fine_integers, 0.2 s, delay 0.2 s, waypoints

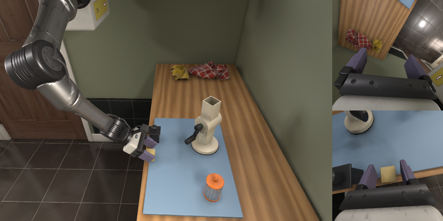R 343 -516 53, 78 -6 -62, -8 -100 0, 58. L 495 1 560, -2 -15 -99, -96 -28 7, 94. Camera 412 -1063 679, -1 79 -61, 100 2 0
34309,-51635,5258,27945,-1060,13578,5778,49512,149,55963,24035,-17974,1111,9400

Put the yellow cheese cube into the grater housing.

34354,-51637,5248,27994,-1201,13548,2978,49511,136,55948,24028,-17976,1115,9400
